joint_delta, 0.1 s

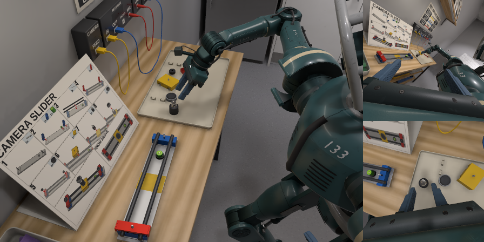R joints 89 108 -89 131 -101 62 23, 360 -425 97, 50 2 -87, 6 -100 1, 40. L joints 8 51 35 126 -45 81 -6, 307 243 307, 18 -97 -13, -88 -22 42, 110. Torso joints 300. Base. Camera 482 395 792, -11 -69 -71, -99 15 0

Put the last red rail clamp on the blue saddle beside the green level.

R494571504433593482309500 L499500500500500500500500 B500500500
